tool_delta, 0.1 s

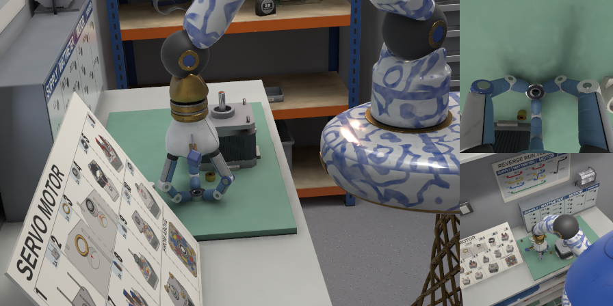R -86 570 1025, 0 100 0, -91 0 42, 26, tips 0 -22 131, 17 9 132, -18 10 131. Base. Camera 583, -2 43 90, 100 5 0

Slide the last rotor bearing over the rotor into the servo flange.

R500500496500500500485t500505497i492496496m507496496
